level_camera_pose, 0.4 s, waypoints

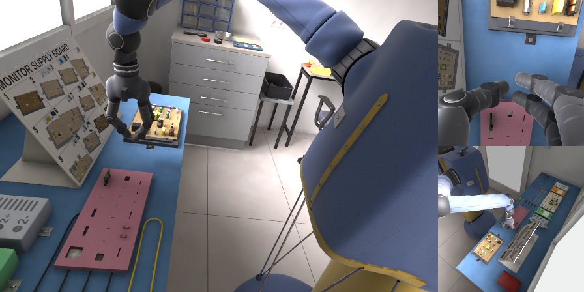R -180 436 688, 6 100 2, 100 -6 5, 5, tips 0 -14 176, 15 15 177, -15 12 178. Camera 531, 9 53 84, 99 -17 0
R455609422506600502600494505005t500500500i500500500m500500500

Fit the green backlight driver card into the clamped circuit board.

R448613392505600501600495505005t500499501i500498500m500501500
